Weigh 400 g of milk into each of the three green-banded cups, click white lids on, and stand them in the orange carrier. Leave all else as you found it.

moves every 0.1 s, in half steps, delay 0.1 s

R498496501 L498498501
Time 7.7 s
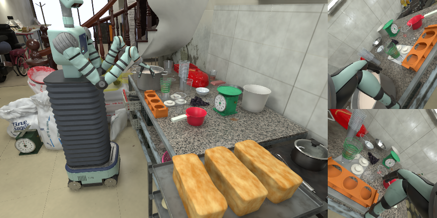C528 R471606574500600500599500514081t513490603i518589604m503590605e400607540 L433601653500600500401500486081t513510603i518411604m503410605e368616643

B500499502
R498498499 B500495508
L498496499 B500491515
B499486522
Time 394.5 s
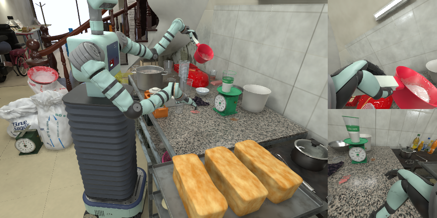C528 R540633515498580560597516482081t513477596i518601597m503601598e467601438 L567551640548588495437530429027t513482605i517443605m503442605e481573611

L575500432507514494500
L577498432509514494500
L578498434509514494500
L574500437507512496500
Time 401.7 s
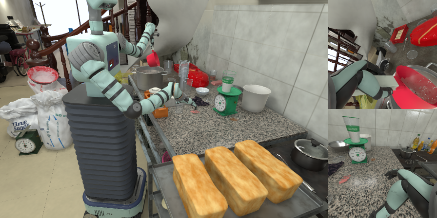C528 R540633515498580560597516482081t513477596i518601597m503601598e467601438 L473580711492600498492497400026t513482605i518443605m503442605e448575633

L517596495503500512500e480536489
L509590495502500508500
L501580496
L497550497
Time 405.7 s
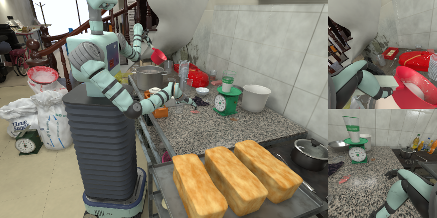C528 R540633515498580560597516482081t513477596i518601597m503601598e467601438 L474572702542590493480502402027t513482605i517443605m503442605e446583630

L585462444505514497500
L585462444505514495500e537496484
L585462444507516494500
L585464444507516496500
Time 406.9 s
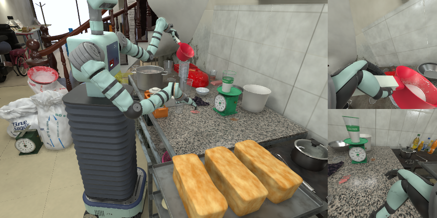C528 R540633515498580560597516482081t513477596i518601597m503601598e467601438 L532554666545589495452519414027t513482605i517443605m503442605e471579617

L580486435509514495500
L580488435507516496500
L581490433507516494500
L581494433507514494500
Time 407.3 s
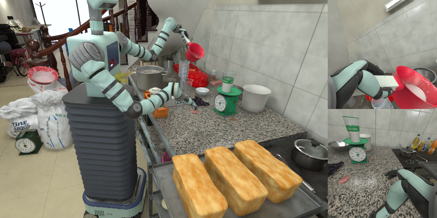C528 R540633515498580560597516482081t513477596i518601597m503601598e467602438 L551551652546588495443525422027t513482605i517443605m503442605e478576613

L580496433507514494500
L579498431509514494500
L579500431509514495500
L581500431507514496500
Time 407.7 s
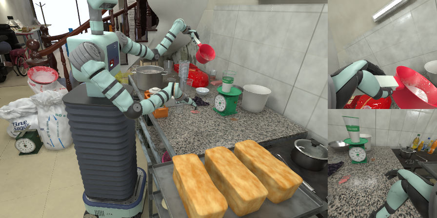C528 R540633515498580560597516482081t513477596i518601597m503601598e467602438 L570551638548587495436532430027t513482605i517443605m503442605e484573607

L580500429507514494500
L578500429509514494500
L578500434509514495500
L572502437507514496500
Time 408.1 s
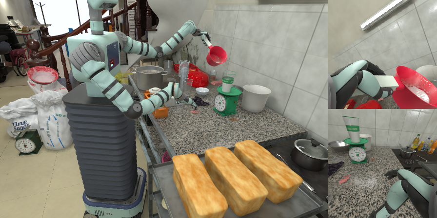C528 R540633515498580560597516482081t513477596i518601597m503601598e467602438 L589552623550587496430537439027t513482605i517443605m503442605e491566600

L555506450505512495500
L536508464505508497500
L517498464515504500500
L506486461525500502500
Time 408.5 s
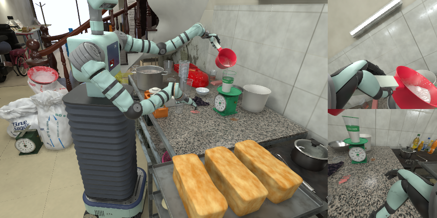C528 R540633515498580560597516482081t513477596i518601597m503601598e467602439 L602554612550586496426541447027t513482605i518443605m503442605e496558593

L501482458530500502500
L501484458528500503500
L502482462523500502500
L503482464521500503500
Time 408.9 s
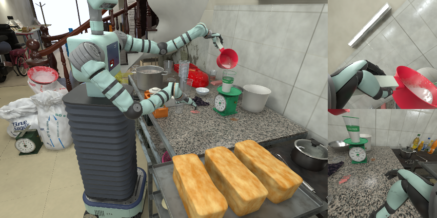C528 R540633515498580560597516482081t513477596i518601597m503601598e467602438 L604552604548587513424549456027t513482605i518443605m503442605e498558589

L501484465521500503500
L501484465523500502500
L500484463524500504500
L500486463522500505500
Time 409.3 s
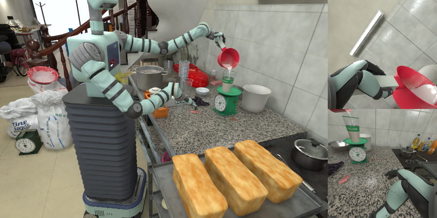C528 R540633515498580560597516482081t513477596i518601597m503601598e467602439 L605549597546584528423553465027t513482605i518443605m503442605e500556584

L502488462521500503500
L501492465521500503500
L498492478513500501500m501507497
hold
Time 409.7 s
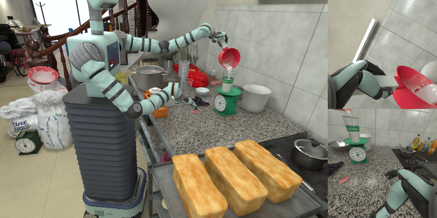C528 R540633515498580560597516482081t513477596i518601597m503601598e467602439 L606547590543580542421556474026t513482605i518443605m503442605e501553579

hold
hold
hold
hold
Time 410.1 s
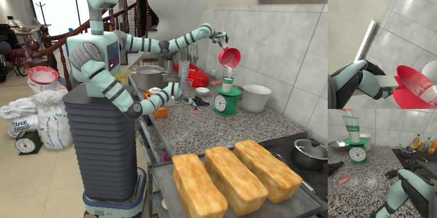C528 R540633515498580560597516482081t513477596i518601597m503601598e467602439 L607547589543579543421556475026t513482605i518443605m504442605e501553578

hold
hold
hold
hold
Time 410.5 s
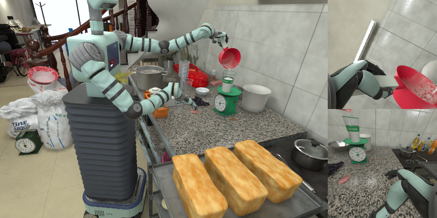C528 R540633515498580560597516482081t513477596i518601597m503601598e467602439 L607547589543579543421556475026t513482605i518443605m504442605e501553578

hold
hold
L492502523487500497500
L483506546472500497500
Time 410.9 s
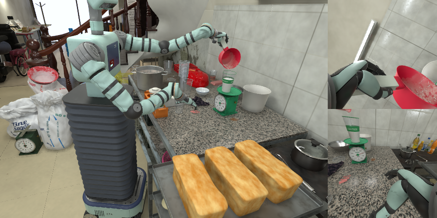C528 R540633515498580560597516482081t513477596i518601597m503601598e467602439 L607547589543579543421556475026t513482605i518443605m504442605e501553578

L470494551479496497500e492510541
L458484551490492501500e489514536
L438490564491486505500
L420502581489480505500
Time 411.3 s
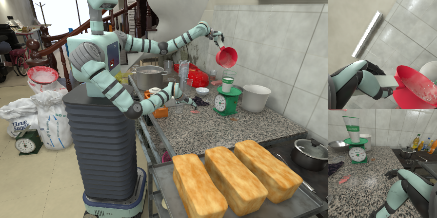C528 R540633515498580560597516482081t513477596i518601597m503601598e467602438 L601547600543584532423553465026t513482605i518443605m504442605e499557586

L414508589489478505500
L413508592489478507500
L413508592489478507500
L412510590489478507500
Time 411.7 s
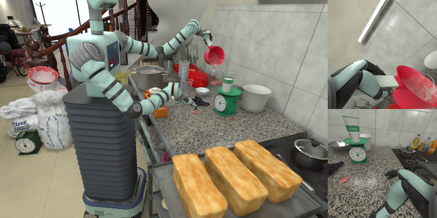C528 R540633515498580560597516482081t513477596i518601597m503601598e467601439 L583549619535589530427546449026t513482605i518443605m504442605e493567595

L410508590489478507500e472522536
L410508588490478509500e472518536
L409510586490476509500
L409510586489476507500
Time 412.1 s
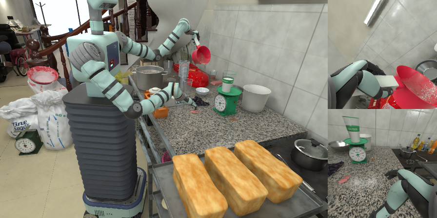C528 R540633515498580560597516482081t513477596i518601597m503601598e467602438 L564552639526593527435538434026t513482605i518443605m504442605e486573603

L407508585489478507500
L404510583489478507500
L404512582489478507500
L403512580488478507500e471500532
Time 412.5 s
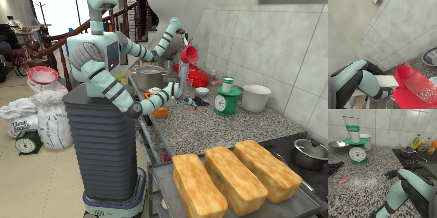C528 R540633515498580560597516482081t513477596i518601597m503601598e467602438 L543556658518596522445529422026t513482605i518443605m504442605e480577609

L403510578488478507500e470496535
L400512576489478507500
L398512575490478509500
L398512575490478509500
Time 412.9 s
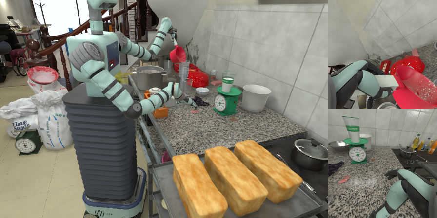C528 R540633515498580560597516482081t513477596i518601597m503601598e467601438 L522559676511598515457519412026t513482605i518443605m504442605e474577616

L397514573489478507500
L397512571489478507500e457488540
L397512571489478507500e453484541
L397514571489478507500e447480543
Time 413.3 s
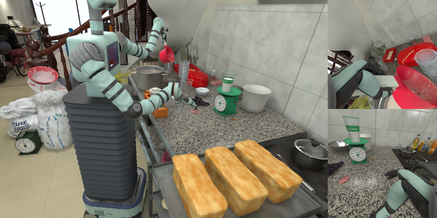C528 R540633515498580560597516482081t513477596i518601597m503601598e467602438 L499563692504600508471509405026t513482605i518443605m504442605e466575624

L404520567489480507500e448482537
L415530560492482508500
L438544546496484509500
L463560531499488511500
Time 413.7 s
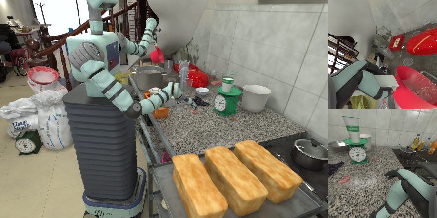C528 R540633515498580560597515482081t513477596i518601597m503601598e467602438 L479568707499600500486499401026t513482605i518443605m504442605e455571632

L488578516500494515500
L505592505502496516500t503481495m500506498
L516598498502498516500
L520596497501500512500
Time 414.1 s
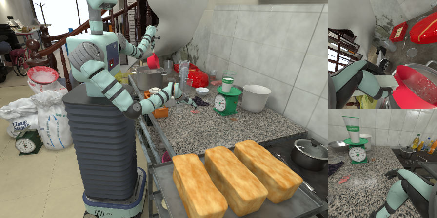C528 R540633515498580560597516482081t513477596i518601597m503601598e467601438 L475586712488599499492498400026t513482605i518443605m504442605e449577632

L512590497502500506500e479530491
L501578496
L497552497
L495520497
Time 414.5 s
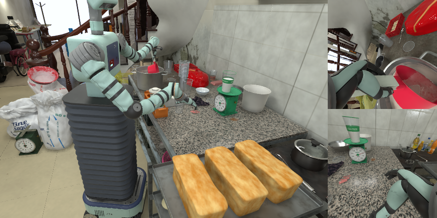C528 R540633515498580560597516482081t513477596i518601597m503601598e467602438 L478607712482598499493498400026t514482605i518443605m504443605e445585629

L491498496499500496500
L487482499500500494500
L485466500500500494500
L487456499498500494500
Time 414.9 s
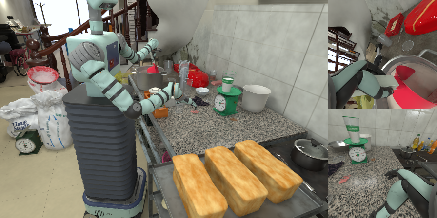C528 R540633515498580560597516482081t513477596i518601597m503601598e467602438 L476608712485599499493498400026t514482605i518443605m504443605e444586629

L489458499498500494500
L487468497498500494500
L471476501498500484500t500481495
L453480504497500474500
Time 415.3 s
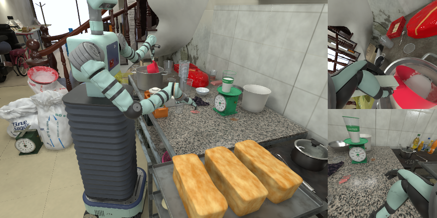C528 R540633515498580560597516482081t513477596i518601597m503601598e467602438 L474602712489599498492497400026t514482605i518443605m504443605e444585629

L443480505496500468500
L443476505495500466500
L450470505496500468500
L457468503497500472500
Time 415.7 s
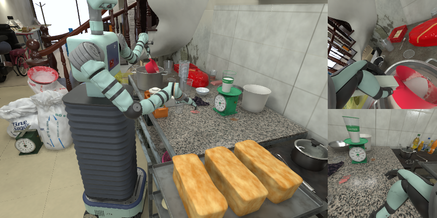C528 R540633515498580560597516482081t513477596i518601597m503601598e467602438 L464597713513599495491496400026t513482605i518443605m504443605e439587630

L469472502497500480500
L479480499498500486500
L485488500499500490500
L489492499
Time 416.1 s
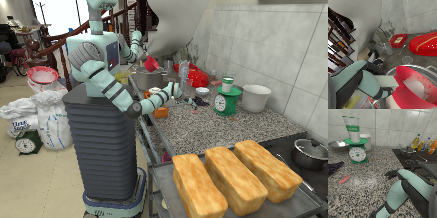C528 R540633515498580560597516482081t513477596i518601597m503601598e467601438 L458592714529595493490496401026t513482605i518443605m504442605e437586631

L493494498499500498500
L497492497
hold
hold
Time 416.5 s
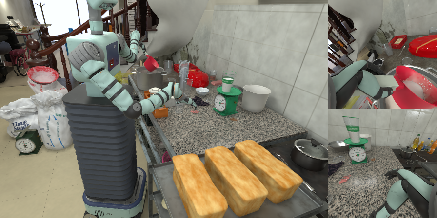C528 R540633515498580560597516482081t513477596i518601597m503601598e467601438 L457592714531595492490495401026t513482605i518443605m504442605e436585631

L498494499
hold
hold
hold
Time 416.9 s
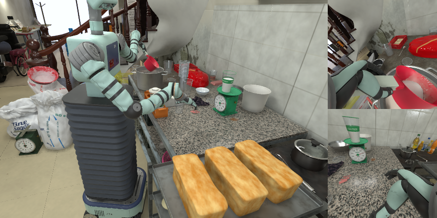C528 R540633515498580560597516482081t513477596i518601597m503601598e467601438 L457592715531595492490495401026t513482605i518443605m504442605e436585631

hold
hold
L499494496
hold
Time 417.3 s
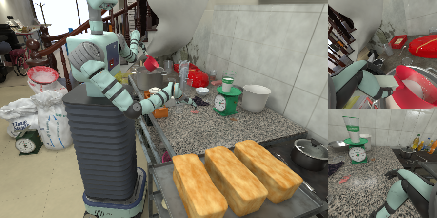C528 R540633515498580560597516482081t513477596i518601597m503601598e467601438 L457592715531595492490495401026t513482605i518443605m504442605e436585631

hold
L493480498498500494500
L491462496499500490500e496484509
L495448489499500488500
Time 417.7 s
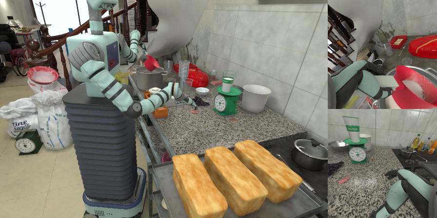C528 R540633515498580560597516482081t513477596i518601597m503601598e467601438 L457590714533594492490495401026t513482605i518443605m504442605e437584632

L506440482498502486500
L533442468503508487500
L559450457504510493500
L576456451505512495500
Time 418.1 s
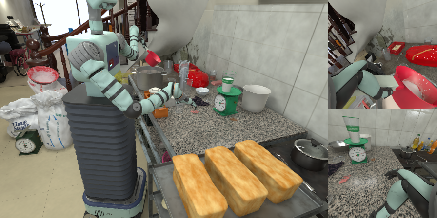C528 R540633515498580560597515482081t513477596i518601597m503601598e467601438 L458580712540591491488496401026t513482605i518443605m504442605e441581632

L583458447507514496500
L585460444507514496500
L585462444507514496500
L585462444507514496500
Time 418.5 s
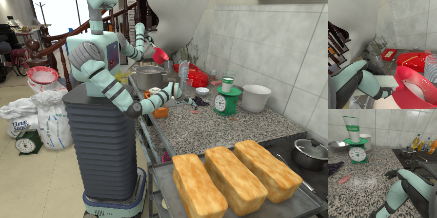C528 R540633515498580560597516482081t513477596i518601597m503601598e467601438 L478570700542590493478502402026t513482605i518443605m504442605e453582628

L585462444507514496500e539498481
L585462444507514494500
L585464444507514494500
L584464442507516496500
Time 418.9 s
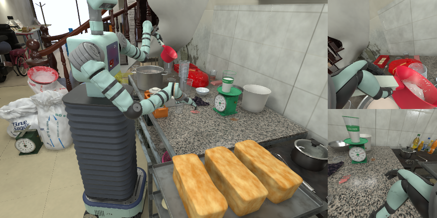C528 R540633515498580560597516482081t513477596i518601597m503601598e467602438 L498563688543590494468509406026t513482605i518443605m504442605e462581623

L584468442507516496500
L582470443507514494500t503481495
L582474441507514494500
L581476439507514496500
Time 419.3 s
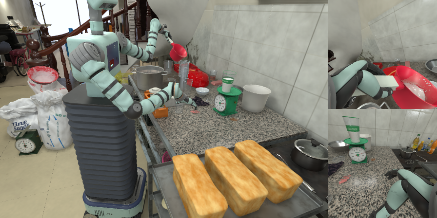C528 R540633515498580560597516482081t513477596i518601597m503601598e467602438 L517557676545589494458515410026t513482605i518443605m504442605e470580618

L583478439507514496500
L582482437507514494500
L581482437507514494500e518494483
L580486435507514496500e517492485
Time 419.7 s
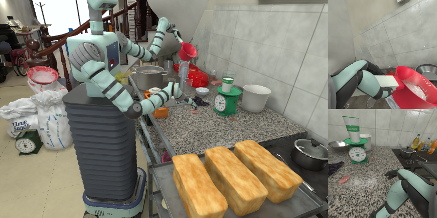C528 R540633515498580560597516482081t513477596i518601597m503601598e467602438 L537553663546589495450521416027t513482605i518443605m504442605e476578613

L580488435507514496500
L580492435507514494500
L581494433509516494500
L581496431509516494500
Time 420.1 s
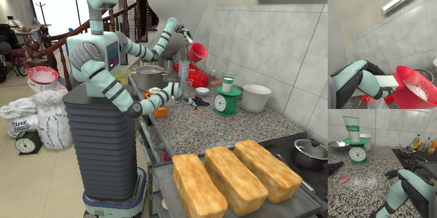C528 R540633515498580560597515482081t513477596i518601597m503601598e467602438 L556551649547588495442526423027t513482605i518443605m504442605e481575609

L579498431507514496500
L579498431507514496500
L579498431509514494500
L579500431509514494500
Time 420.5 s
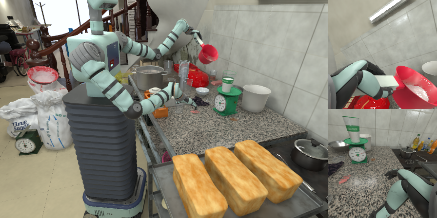C528 R540633515498580560597516482081t513477596i518601597m503601598e467602438 L575551635548588495434532432027t514482605i518443605m504442605e487571603

L579500431507514494500
L577498432507514494500
L572500437507514496500
L555506450505510497500
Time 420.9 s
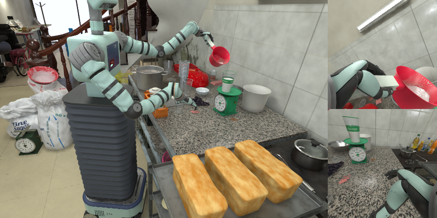C528 R540633515498580560597515482081t513477596i518601597m503601598e467602438 L593552620550587495428538441027t514482605i518443605m504442605e494564596

L536508464507506496500
L520498466516504498500
L506486461525502502500
L501482458528500503500
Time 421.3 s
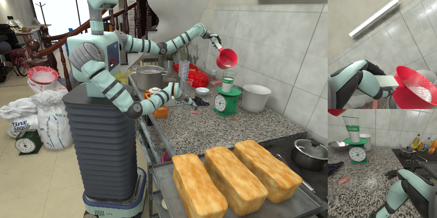C528 R540633515498580560597516482081t513477596i518601597m503601598e467602439 L603554611550587499426543449027t514482605i518443605m504442605e497558591

L501482458526500503500
L502482460524500504500
L501482465523500502500t501481495m500505498
L501482467523500502500
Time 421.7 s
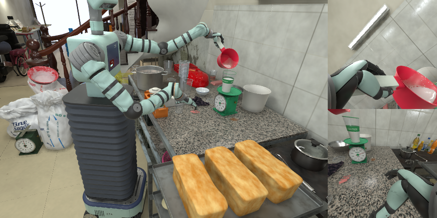C528 R540633515498580560597516482081t513477596i518601597m503601598e467602438 L604551604547587515424549457027t514482605i518443605m504442605e499557586

L500484469519500503500
L499490480513500501500
hold
L495494497
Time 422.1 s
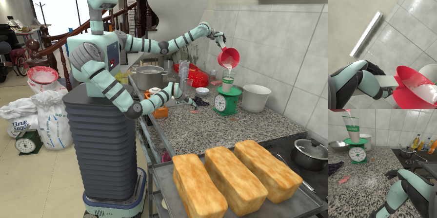C528 R540633515498580560597516482081t513477596i518601597m503601598e467602439 L606549597545584529423553465026t513482605i518443605m504442605e500555582

L494496502498500499500
L491504521485500498500
L489512542470500496500
L489514551465500495500
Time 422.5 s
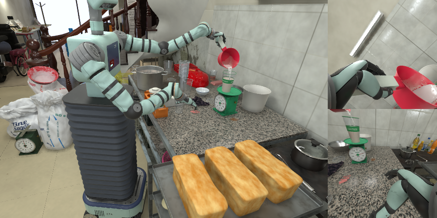C528 R540633515498580560597516482081t513477596i518601597m503601598e467602439 L605549599546585525423552463026t513482605i518443605m503442605e500556584

L489512551465500493500
L489512542469500494500
L488510532474500495500
L492502517484500496500
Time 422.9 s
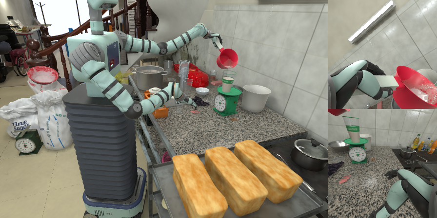C528 R540633515498580560597516482081t513477596i518601597m503601598e467602439 L604553609550587502425544450026t513482605i518443605m503442605e498558590

L495496503
hold
hold
hold
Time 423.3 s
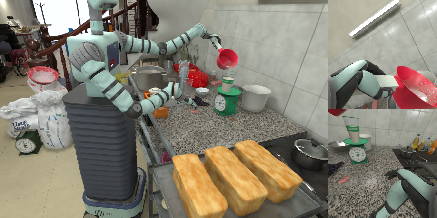C528 R540633515498580560597516482081t513477596i518601597m503601598e467602438 L603554612551586496426541447026t513482605i518443605m503442605e497558591

hold
L495496497
L493496498
hold
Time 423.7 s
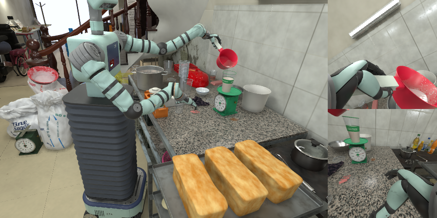C528 R540633515498580560597516482081t513477596i518601597m503601598e467602439 L603554612551586496426542447026t513482605i518443605m503442605e497559591

hold
hold
hold
hold
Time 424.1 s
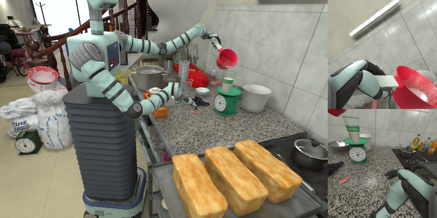C528 R540633515498580560597516482081t513477596i518601597m503601598e467602439 L603555612551586496426542447026t513482605i518443605m503442605e497559591

hold
hold
hold
hold
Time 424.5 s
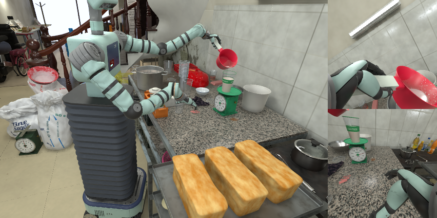C528 R540633515498580560597516482081t513477596i518601597m503601598e467602439 L603554612551586496426542447026t513482605i518443605m503442605e497559591

hold
hold
L495492497
L492482500
